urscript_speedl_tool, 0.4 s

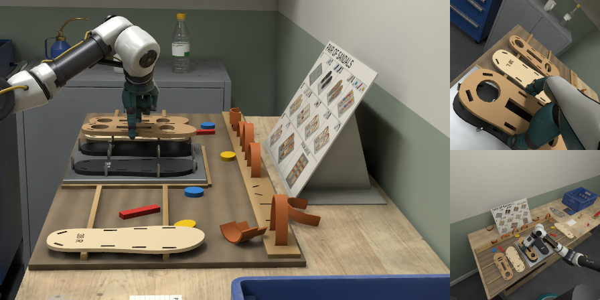R -196 444 1639, 0 100 0, -7 0 100, 79, tips 15 1 125, 23 94 126, 6 96 125, -10 43 56, -22 42 51. Base. Camera 525, 1 29 96, 100 -3 0

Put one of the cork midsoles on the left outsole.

speedl(in_tool([0.001, -0.003, 0.009, 0.01, -0.01, -0.01]), a=5)
rq_move(84)
set_thumb([0.000, 0.000, 0.000])
set_index([0.000, 0.000, 0.000])
set_middle([0.000, 0.000, 0.000])
set_ring([0.000, 0.000, 0.000])
set_little([0.000, 0.000, 0.000])
set_base([0.000, 0.000, 0.000])
